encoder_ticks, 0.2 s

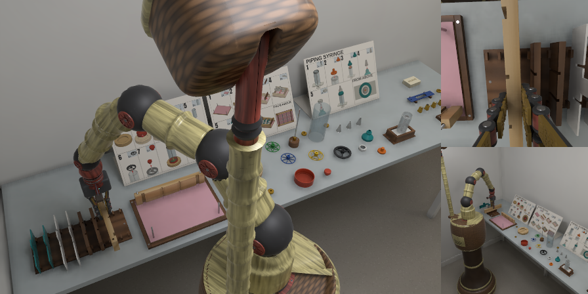R joints -8 35 36 74 0 35 32, 662 85 119, 1 0 -100, 41 91 0, 19. Torso joints 423. Base. Camera -242 515 1317, 46 -55 -69, -77 -64 0
1961,2443,2457,2887,2044,2442,2416,19,423,0,0,2048

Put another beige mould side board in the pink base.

1982,2371,2460,2944,2050,2462,2293,0,423,0,0,2048
